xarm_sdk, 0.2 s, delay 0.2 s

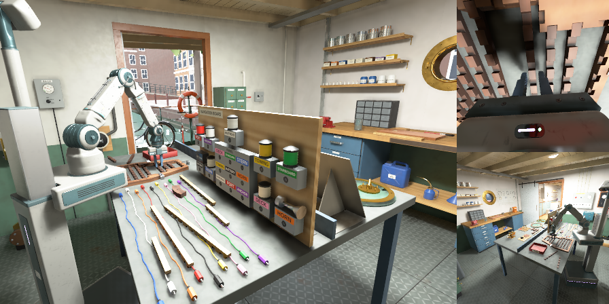R 511 39 895, -1 0 -100, 89 -46 -1, 23. Base. Camera -473 -1106 1348, 82 51 -25, 53 -85 -2
arm.set_servo_cartesian([511.1, 39.0, 895.1, -179.4, 0.3, 62.9])
arm.set_gripper_position(180)
base.move(0.0, 0.0, 0.0)

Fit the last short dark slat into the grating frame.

arm.set_servo_cartesian([509.1, 101.8, 959.5, -179.4, 0.2, 64.2])
arm.set_gripper_position(345)
